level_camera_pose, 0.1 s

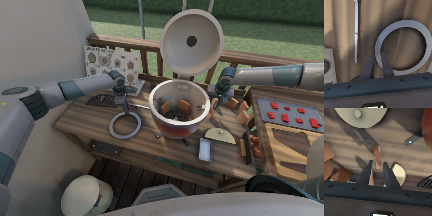R 311 637 504, 3 99 11, -96 0 29, 34. L -229 676 505, -1 100 0, 1 0 -100, 20. Base. Head -9 52. Camera 718, 0 79 61, 100 0 0
R578659376503599511404500529034 L443669376499600500501500400020 B500500500 E500500

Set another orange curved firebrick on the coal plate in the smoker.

R578660376503599512404500529035 E501500
